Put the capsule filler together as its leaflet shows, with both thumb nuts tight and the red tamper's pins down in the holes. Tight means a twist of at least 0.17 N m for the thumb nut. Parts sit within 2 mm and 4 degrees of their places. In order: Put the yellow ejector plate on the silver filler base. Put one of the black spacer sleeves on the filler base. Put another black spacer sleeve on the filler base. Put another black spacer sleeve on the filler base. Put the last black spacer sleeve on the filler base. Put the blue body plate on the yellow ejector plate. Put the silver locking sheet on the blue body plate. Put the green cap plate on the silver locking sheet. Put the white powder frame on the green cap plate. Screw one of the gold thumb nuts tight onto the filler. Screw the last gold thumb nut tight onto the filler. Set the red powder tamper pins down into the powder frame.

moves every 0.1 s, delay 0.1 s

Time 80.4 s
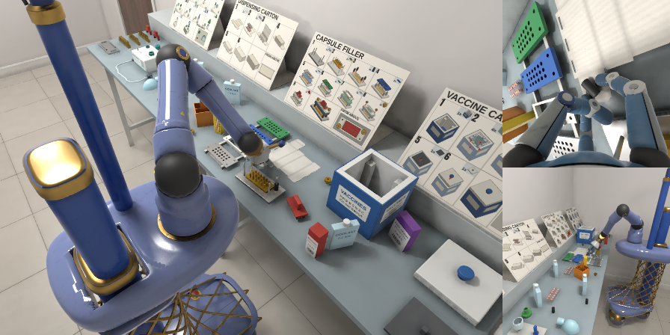C544 R512722493522579558472561426035t500528602i521512647m479512647e446611472

Rm500504501
hold
Ri496499501m504500501
hold
Ri497500500
Ri500501501m501501501
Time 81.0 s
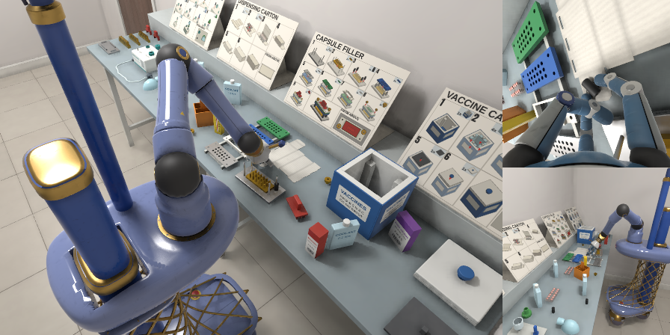C544 R512722493522579558472561426031t500528602i518511648m481511648e446611472

Rm499502500
Ri498500500m501501500
Rm502501500
hold
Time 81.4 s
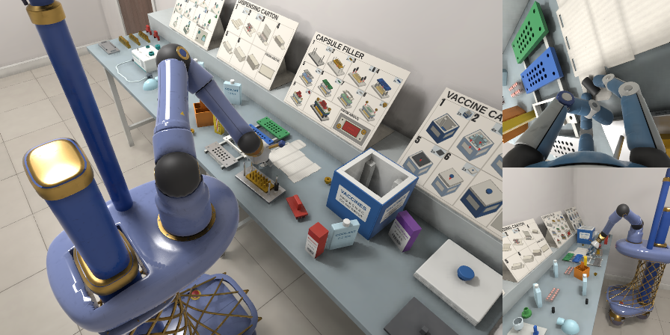C544 R512722493522579558472561426030t500528602i517510648m482511647e446611472

Ri498500500
Rm502501500
Ri498500500
Ri498500500
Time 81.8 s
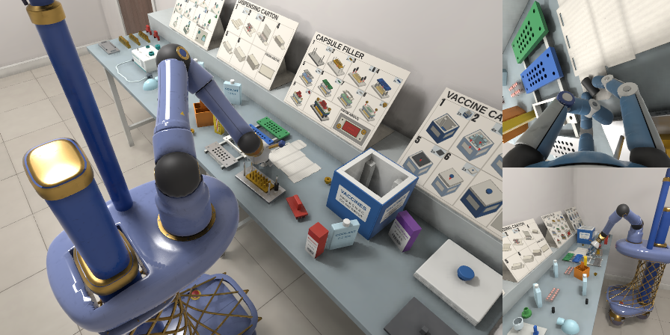C544 R512722493522579558472561426028t500528602i515510648m484510647e446611472

Ri498500500m502501500
Rm502500500
Ri498500500m503500500
R500498500i498500500
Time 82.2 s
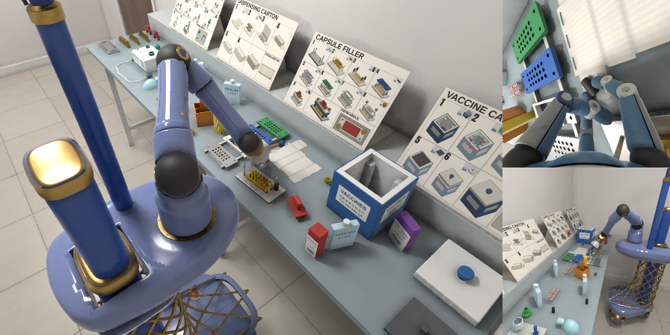C544 R512722493522579558472561426026t500528602i514510648m484510648e446611472

R500497500i497500500
R500495500
R500495500m503500500
R500496500
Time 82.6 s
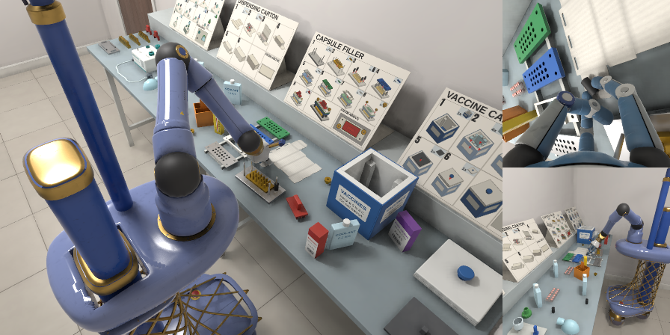C544 R512721493522579558472562426026t500528602i513510648m485511648e446610471

R500497500
hold
Rm503499500
R501500500
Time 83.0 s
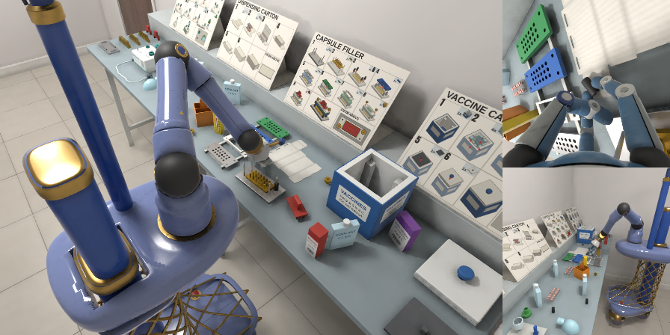C544 R512720493522579558472561426026t500528602i513510649m485511649e446609471

hold
hold
R500492500497502501500
R500486500494505503500e495477487
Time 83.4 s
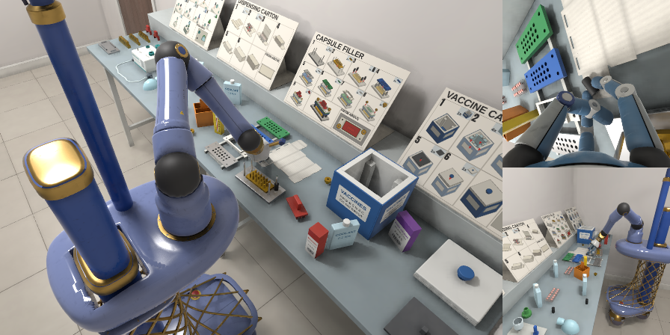C544 R512719493522580556471560426026t500528602i514510649m485511650e446607470

R500488500491508505500
R501493501488510507500
R503495502487510508500
R505495501487510508500
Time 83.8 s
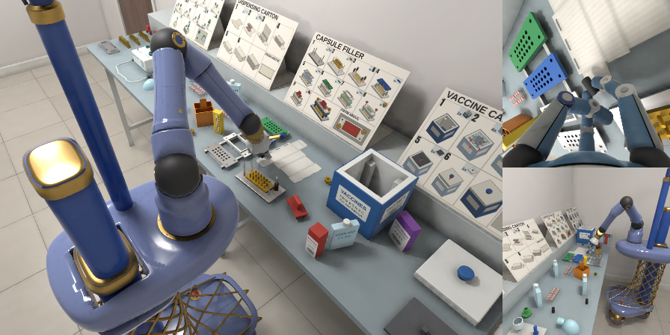C544 R512716493520590539455544422026t500528602i514510649m485511650e449595463

R505496502488511509500e521485489
R505497503489511509500e510499500
R505499502489511510500e500511509
R504500501489510511500
